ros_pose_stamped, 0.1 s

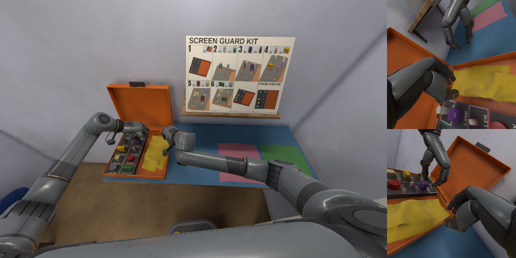R 541 96 141, 20 18 -96, 85 46 26, 22, tips 17 28 123, 25 66 125, 6 66 125, -14 66 121. L 577 243 134, 8 -5 -100, -45 89 -8, 22, tips 17 -27 124, 25 -66 124, 6 -66 125, -14 -66 121. Base. Head -5 50. Camera 127 -6 718, 64 -6 -77, -9 -100 0
right_pose: {position: {x: 0.5408, y: 0.0963, z: 0.1412}, orientation: {x: 0.503, y: 0.854, z: 0.128, w: 0.039}}
right_gripper: {position: 0.0221}
right_thumb: {thumb_x: 0.0168, thumb_y: 0.0277, thumb_z: 0.1232}
right_index: {index_x: 0.0253, index_y: 0.0664, index_z: 0.1246}
right_middle: {middle_x: 0.0056, middle_y: 0.0662, middle_z: 0.1247}
right_ring: {ring_x: -0.0143, ring_y: 0.0664, ring_z: 0.1210}
left_pose: {position: {x: 0.5770, y: 0.2428, z: 0.1344}, orientation: {x: -0.234, y: 0.971, z: -0.033, w: 0.035}}
left_gripper: {position: 0.0225}
left_thumb: {thumb_x: 0.0165, thumb_y: -0.0272, thumb_z: 0.1237}
left_index: {index_x: 0.0253, index_y: -0.0663, index_z: 0.1244}
left_middle: {middle_x: 0.0056, middle_y: -0.0660, middle_z: 0.1247}
left_ring: {ring_x: -0.0143, ring_y: -0.0664, ring_z: 0.1207}
base: {forward: 0.0000, left: 0.0000, turn_left: 0.000}
head: {pan: -0.087, tilt: 0.874}

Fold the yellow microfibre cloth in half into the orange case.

right_pose: {position: {x: 0.5379, y: 0.0982, z: 0.1410}, orientation: {x: 0.492, y: 0.860, z: 0.126, w: 0.036}}
right_gripper: {position: 0.0301}
right_thumb: {thumb_x: 0.0168, thumb_y: 0.0212, thumb_z: 0.1232}
right_index: {index_x: 0.0258, index_y: 0.0724, index_z: 0.1246}
right_middle: {middle_x: 0.0056, middle_y: 0.0722, middle_z: 0.1247}
right_ring: {ring_x: -0.0148, ring_y: 0.0724, ring_z: 0.1210}
left_pose: {position: {x: 0.5770, y: 0.2426, z: 0.1345}, orientation: {x: -0.235, y: 0.971, z: -0.033, w: 0.035}}
left_gripper: {position: 0.0222}
left_thumb: {thumb_x: 0.0166, thumb_y: -0.0264, thumb_z: 0.1236}
left_index: {index_x: 0.0251, index_y: -0.0664, index_z: 0.1244}
left_ring: {ring_x: -0.0142, ring_y: -0.0660, ring_z: 0.1210}
head: {pan: -0.085, tilt: 0.873}
